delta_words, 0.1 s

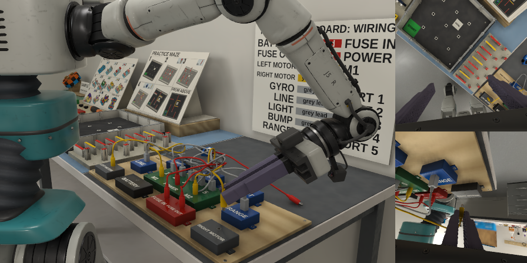R 54 267 596, -87 48 -12, 14 0 -99, 10. L -353 33 1165, 0 100 0, 100 0 -4, 128. Base. Camera 364, 0 25 97, 100 0 0

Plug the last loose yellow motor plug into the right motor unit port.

R left 9 down 7 near 3 tipaway 0 close 10
